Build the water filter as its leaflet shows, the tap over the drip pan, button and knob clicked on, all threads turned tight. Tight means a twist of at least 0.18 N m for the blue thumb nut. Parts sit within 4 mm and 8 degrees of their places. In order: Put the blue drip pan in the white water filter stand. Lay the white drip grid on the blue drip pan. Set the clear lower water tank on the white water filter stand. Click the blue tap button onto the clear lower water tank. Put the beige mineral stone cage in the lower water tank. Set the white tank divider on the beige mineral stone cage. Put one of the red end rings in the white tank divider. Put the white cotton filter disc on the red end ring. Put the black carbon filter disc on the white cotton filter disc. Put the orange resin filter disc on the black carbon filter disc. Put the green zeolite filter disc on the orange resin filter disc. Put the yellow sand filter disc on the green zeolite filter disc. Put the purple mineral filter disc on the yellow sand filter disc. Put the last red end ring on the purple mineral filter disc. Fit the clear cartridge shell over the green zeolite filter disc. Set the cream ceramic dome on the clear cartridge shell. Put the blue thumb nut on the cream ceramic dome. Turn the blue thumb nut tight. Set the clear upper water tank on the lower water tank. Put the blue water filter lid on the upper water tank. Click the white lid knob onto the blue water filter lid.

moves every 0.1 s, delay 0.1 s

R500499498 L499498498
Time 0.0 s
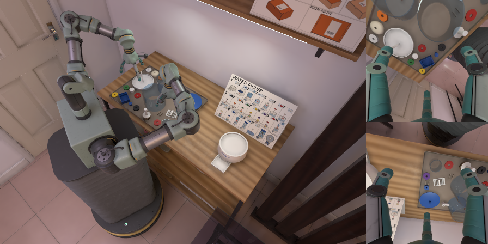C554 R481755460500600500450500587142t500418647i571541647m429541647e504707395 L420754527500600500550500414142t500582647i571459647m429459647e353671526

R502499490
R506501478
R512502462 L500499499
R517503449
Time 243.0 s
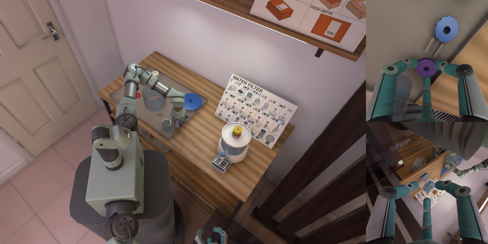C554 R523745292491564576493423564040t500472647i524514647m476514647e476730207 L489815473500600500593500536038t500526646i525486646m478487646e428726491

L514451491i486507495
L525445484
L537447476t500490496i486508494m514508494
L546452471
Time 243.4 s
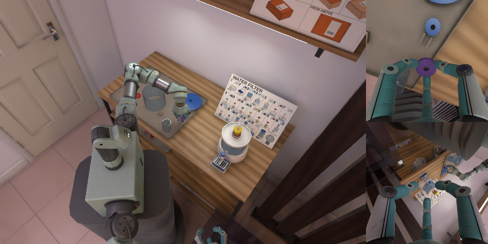C554 R523745292491564576493424564040t500472647i524514647m476514647e476730207 L494800470501600500593499536037t500525646i525486646m478487646e428725492

Re501501500 L550456469e559487497
L552457468e562483493
L551457468e562477489
L551457468e562477485
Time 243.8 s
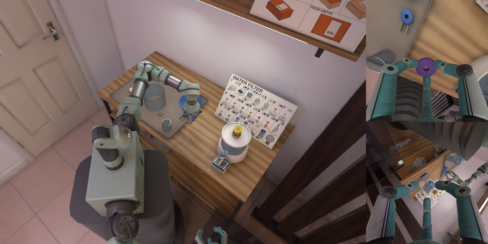C554 R524745292491564576493424564040t500472647i524514647m476514647e476730207 L511786460500600500593500536037t500525646i525486646m478487646e445721491

L551457468e561477481
L551457468
L551458468
L551458468
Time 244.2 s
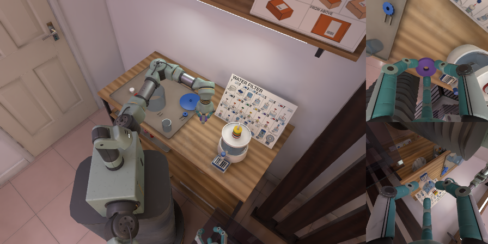C554 R523745292491564576493424564040t500472647i524514647m476514647e476730207 L528772450500600500593500536037t500525646i525486646m478487646e465714486

L551457468
L551457468
L551457468
L551458469
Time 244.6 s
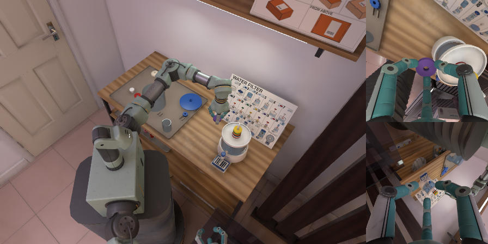C554 R523745292491564576493424564040t500472647i524514647m476514647e476730207 L546758439500600500593500536037t500525646i525486646m478487646e482705475

L552459469
L550463469500499499500
L542477473
L531492480
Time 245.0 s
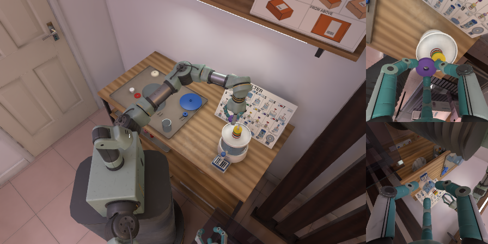C554 R523745292491564576493423564040t500472647i524514647m476514647e476730207 L563745429500600500593500536037t500525646i525486646m478487646e498696460

L517502490
L507503497
hold
hold
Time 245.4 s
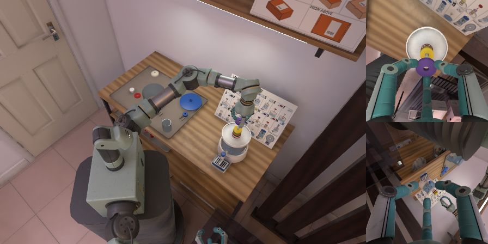C554 R524745292491564576493423564040t500472647i524514647m476514647e476730207 L570745425500600500593500537037t500525646i525486646m478487646e504695451

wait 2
Li485508494
Lm513507494
hold
L498499502
hold
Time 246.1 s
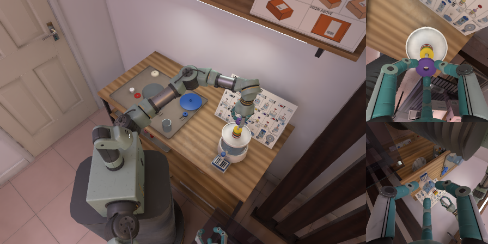C554 R523745292491564576493423564040t500472647i524514647m476514647e476730207 L570745425501600500593499537037t500525646i525486646m478487646e504695451

hold
hold
L499504500
L500509500501500500500
L500513500
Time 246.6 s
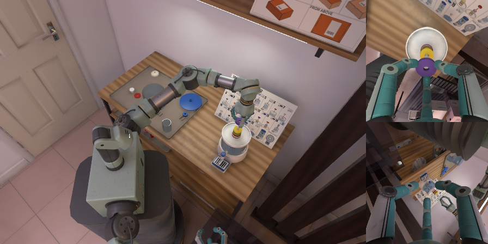C554 R523745292491564576493423564040t500472647i524514647m476514647e476730207 L570746425501600500593499537037t500525646i525486646m478487646e504695451

L500514500
L499517500
L498521501
L498524501
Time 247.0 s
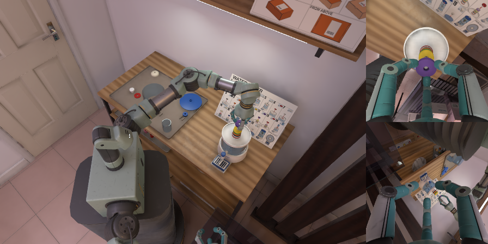C554 R523745292491564576493423564040t500472647i524514647m476514647e476730207 L570751425500600501593499537037t500525646i525486646m478487646e505698452

L498525501
L498521500
L498516500
hold
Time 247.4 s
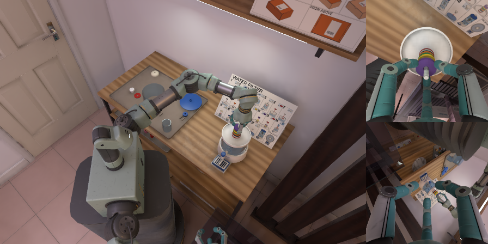C554 R523745292491564576493423564040t500472647i524514647m476514647e476730207 L570759425500600501593499537037t500525646i525486646m478487646e505703453

L499503501
hold
hold
hold
Lt500492498i488506496m510505497
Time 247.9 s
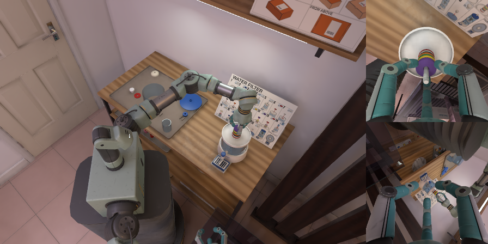C554 R523745292491564576493423564040t500472647i524514647m476514647e476730207 L570761425501600501593499537037t500525646i525486646m478487646e505705454

Lt500497499i496502499m503502499
Lt500501500i501500500m499500500
Lt500502500i502499500m498499500
Lt500503500i503498500m498498500
Lt500503500i503498500m497498500
hold
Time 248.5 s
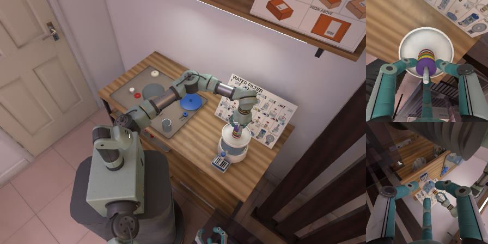C554 R523745292491564576493423564040t500472647i524514647m476514647e476730207 L570761425501600501593499537042t500528646i527485646m476486647e505705454

Lt500503500i499500500m497499500
Li499500500
Lt500502500
L498497500
L498484500
L497469501m499500500
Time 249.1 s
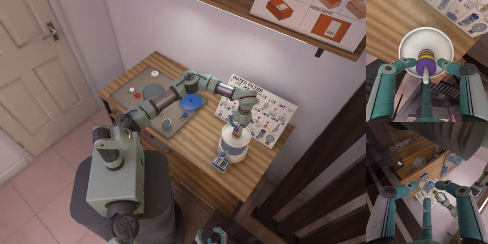C554 R523745292491564576493423564040t500472647i524514647m476514647e476730207 L570761425500600501593499537049t500532646i528484646m472484647e505705454

L491456506
L481454513500499500500
L466470524500497500500
L453489534500495500500
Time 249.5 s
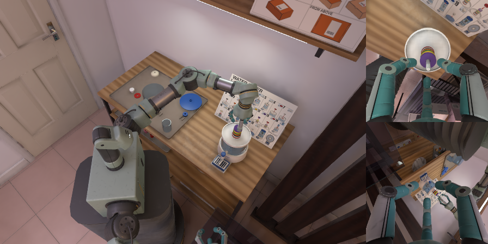C554 R524745292491564576493423564040t500472647i524514647m476514647e476730207 L568749426501600501593499537049t500532646i528484646m472484647e503698454

L444505541500494500500
L441511543499494500500
L441512542499495501500
L441512540500495501500
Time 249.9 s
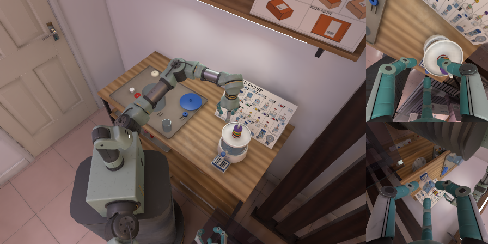C554 R523745292491564576493423564040t500472647i524514647m476514647e476730207 L552748438501600501591499542049t500532646i528484646m471484647e488698469

L441512540500495501500
L441512540500495501500
L441512541500495501500
L442512541500495501500
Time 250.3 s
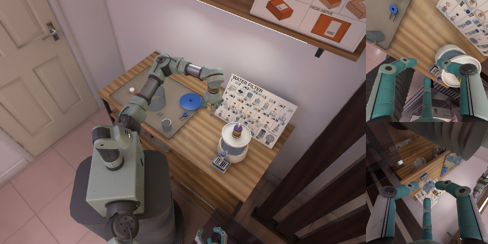C554 R523745292491564576493423564040t500472647i524514647m476514647e476730207 L533752451501600501588499547049t500532646i528484646m471484647e469703482

L442512540500494500500
L442512540500494500500
L441512540500494500500
L441512540500495501500
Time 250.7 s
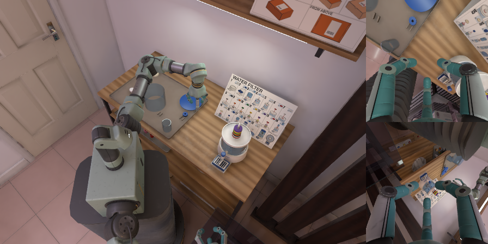C554 R523745292491564576493423564040t500472647i524514647m476514647e476730207 L513757465501600500585499553049t500532646i528484646m471484647e448711490

L441513540500495501500
L442512540500495501500
L442512540500495501500
L442512540500495501500e444525492
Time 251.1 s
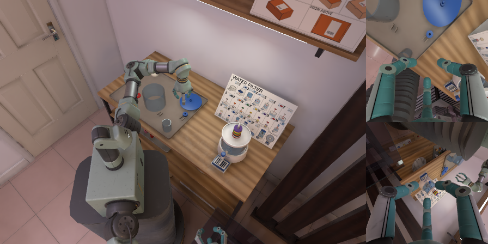C554 R523745292491564576493423564040t500472647i524514647m476514647e476730207 L494761478501600500581499558049t500532646i528484646m471484647e428723492

L441512540500495501500e443514489
Re501499500 L441512540501494500500e441502485
L441511540501494500500e443493483
L442510540501494500500e446490481
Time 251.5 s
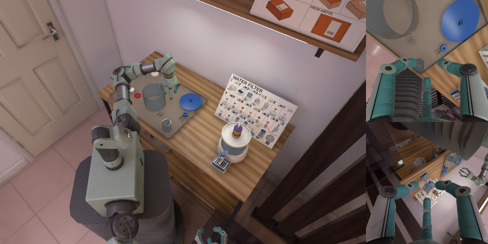C554 R523745292491564576493424564040t500472647i524514647m476514647e476731207 L475766491500600499578500563049t500532646i528484646m471484647e408730488

L442511541500495501500e454494481
L441512541500495501500e460499481
L442512541500495500500e464501481
L441512540501494500500e468499482
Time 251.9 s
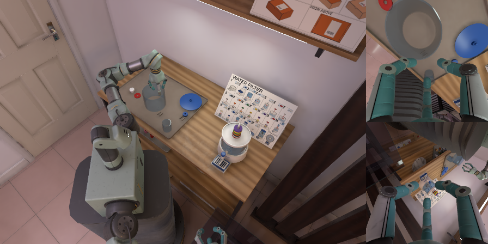C554 R523745292491564576493423564040t500472647i524514647m476514647e476730207 L456770505500600499574500568049t500532646i528484646m471484647e392728482

L441512540501494500500e472499483
L441511540501495500500e478499486
L442513539500495500500e484501489
L444517538500495500500e489504492
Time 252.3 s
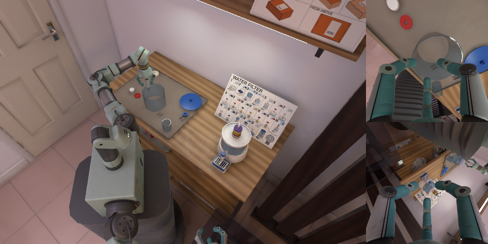C554 R523745292491564576493424564040t500472647i524514647m476514647e476730207 L436774518500600500569500572049t500532646i528484646m471484647e382727476

L451529534501495501500
L458542528501496501500
L468552521
L475554516501498500500e502530497
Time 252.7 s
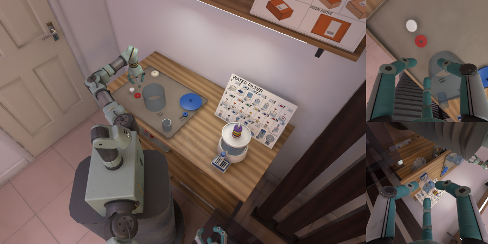C554 R523745292491564576493424564040t500472647i524514647m476514647e476730207 L419783530500600499565500576049t500532646i528484646m471484647e379730473

L484549511e504529498
L491540506e504525498
L496525502e503515499
Le501508499
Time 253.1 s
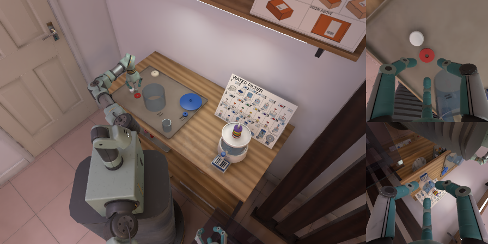C554 R523745293491564576493424564040t500472647i524514647m476514647e476730207 L413800535500600500564500577049t500532646i528484646m471484647e380739473

hold
hold
hold
hold
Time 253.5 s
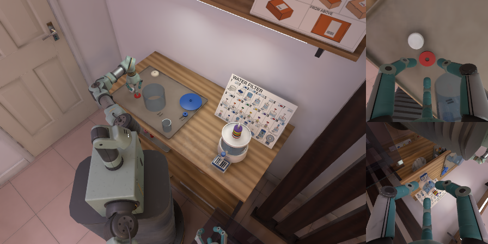C554 R523745292491564576493424564040t500472647i524514647m476514647e476730207 L412803535500600500564500577049t500532646i528484646m471484647e380741473

hold
L499498498
hold
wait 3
L500510499t500495500i496502500m505502500
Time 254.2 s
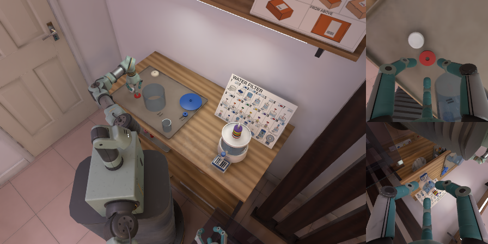C554 R523745292491564576493424564040t500472647i524514647m476514647e476730207 L412803534500600500564500577049t500532646i528484646m471484647e380741472

L500521499500499500500
L500527499t500499500i499501500m502501500
L499524500t500496499i495503498m506503498
L499518500t500499500i499501500m501501500
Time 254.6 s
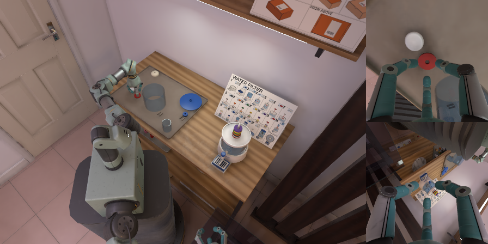C554 R523745292491564576493424564040t500472647i524514647m476514647e476730207 L413810534500600500563500577042t500529646i525485646m475486647e381744472

L499513499t500496499i496503499m505503498
L499508499t500493498i492505498m509505497
Lt500501501i501500501m499499501
Lt500503501
